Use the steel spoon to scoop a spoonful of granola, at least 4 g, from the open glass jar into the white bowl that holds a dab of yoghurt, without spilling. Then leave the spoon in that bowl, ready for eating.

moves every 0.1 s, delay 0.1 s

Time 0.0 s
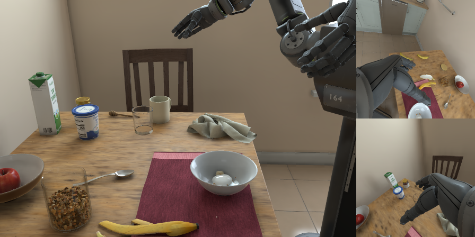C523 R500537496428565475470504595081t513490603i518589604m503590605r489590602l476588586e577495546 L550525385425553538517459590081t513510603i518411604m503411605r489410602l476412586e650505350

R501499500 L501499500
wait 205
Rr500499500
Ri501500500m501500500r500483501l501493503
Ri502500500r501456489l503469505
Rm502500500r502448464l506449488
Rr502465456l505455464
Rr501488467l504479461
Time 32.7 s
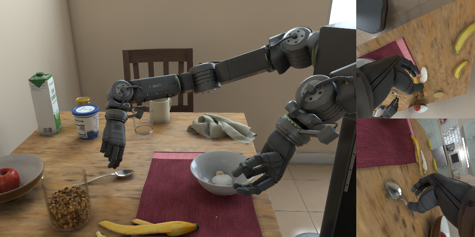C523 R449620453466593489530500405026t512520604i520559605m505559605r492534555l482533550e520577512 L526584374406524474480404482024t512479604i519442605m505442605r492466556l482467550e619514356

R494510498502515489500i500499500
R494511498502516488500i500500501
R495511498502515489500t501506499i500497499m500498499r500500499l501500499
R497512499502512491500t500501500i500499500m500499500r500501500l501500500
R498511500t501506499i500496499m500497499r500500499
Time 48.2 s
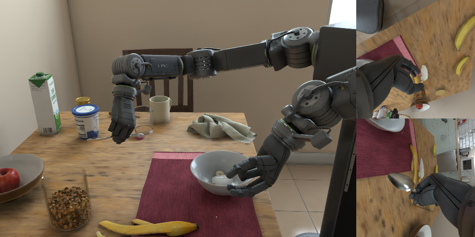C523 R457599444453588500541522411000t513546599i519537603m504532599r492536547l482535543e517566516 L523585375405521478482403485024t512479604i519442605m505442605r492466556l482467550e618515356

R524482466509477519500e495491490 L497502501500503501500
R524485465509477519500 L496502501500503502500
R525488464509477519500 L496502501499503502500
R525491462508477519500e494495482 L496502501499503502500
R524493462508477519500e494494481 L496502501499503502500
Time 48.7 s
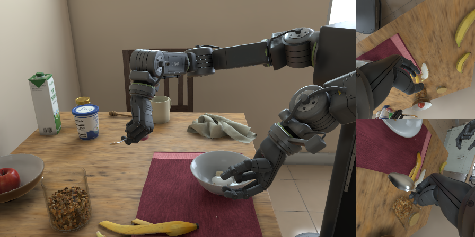C523 R466592430432573490558546432000t513546599i519537603m504532599r492536547l482535543e516563512 L520586375403519482484402486024t512479604i519442605m505442605r492466556l482467550e617517356

R524494461508477519500e494495478 L497502501499503502500
R524495461508477519500e495498477 L497502501499503501500
R524496461508477519500e495497475 L497502501499503501500
R523496462508477519500e495493475 L496502501499503501500
R521496464508478519500e496494476 L496502501500503502500
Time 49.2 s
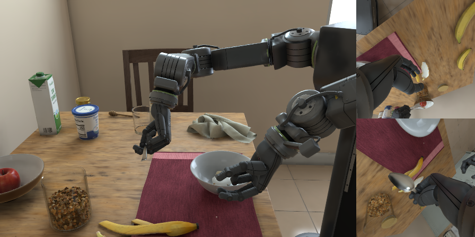C523 R475590413420554473560569459000t513546599i519537603m504532599r492536547l482535543e514561503 L518587376402517486485402488024t512479604i519442605m505442605r492466556l482467550e616519356

R521497465508479518500e497496475 L496501501500503502500
R519498467508480517500e498499475 L497501501
R518500469507481516500e499500476 L497501501499502501500
R516500472506482515500e499498478
R514499475505485513500e500500481 L499500501499501501500
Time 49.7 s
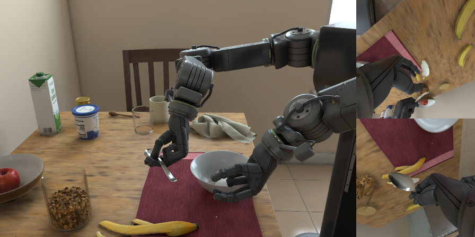C523 R483589398419537454549586484000t513546599i519537603m504532599r492536547l482535543e512559493 L516588376402515489486402489024t512479604i519442605m505442605r492466556l482467550e615520356

R511499482504489510500e500500485
R507499489503493506500
hold
hold
hold
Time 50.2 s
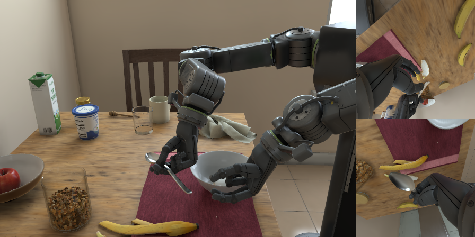C523 R486589392422531445541591494000t513546599i519537603m504532599r492536547l482535543e512559488 L516588376402514490487401490024t512479604i519442605m505442605r492466556l482467550e614521356

hold
L502500500
hold
hold
hold
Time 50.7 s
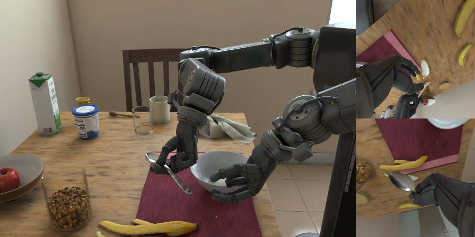C523 R486588392422531445541591494000t513546599i519537603m504532599r492536547l482535543e512559488 L516588376402514490487401490024t512479604i519442605m505442605r492466556l482467550e614521356

hold
hold
hold
hold
hold
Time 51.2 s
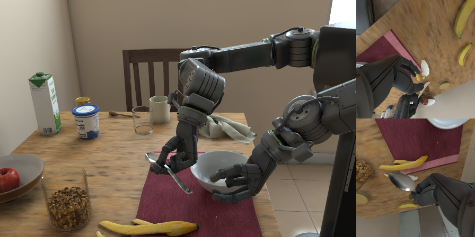C523 R486588392422531445541591494000t513546599i519537603m504532599r492536547l482535543e512559488 L516588376402514490487401490024t512479604i519442605m505442605r492466556l482467550e614521356

hold
hold
hold
hold
hold
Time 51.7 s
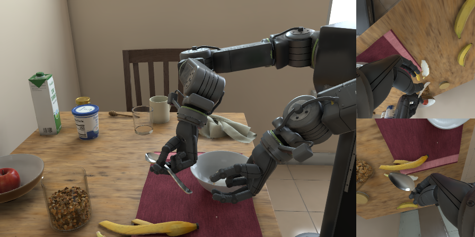C523 R486588392422531445541591494000t513546599i519537603m504532599r492536547l482535543e512559488 L516588376402514490487401490024t512479604i519442605m505442605r492466556l482467550e614521356

hold
hold
hold
hold
hold
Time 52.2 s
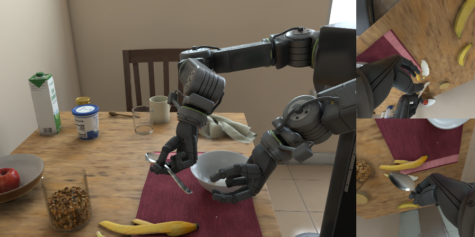C523 R486588392422531445541591494000t513546599i519537603m504532599r492536547l482535543e512559488 L516588376402514490487401490024t512479604i519442605m505442605r492466556l482467550e614521356

hold
hold
hold
hold
hold
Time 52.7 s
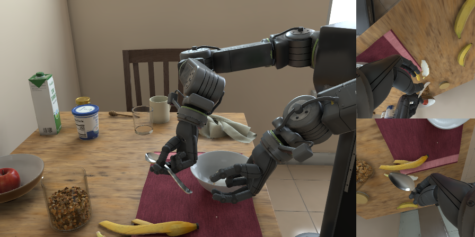C523 R486588392422531445541591494000t513546599i519537603m504532599r492536547l482535543e512559488 L516588376402514490487401490024t512479604i519442605m505442605r492466556l482467550e614521356

hold
hold
hold
hold
hold
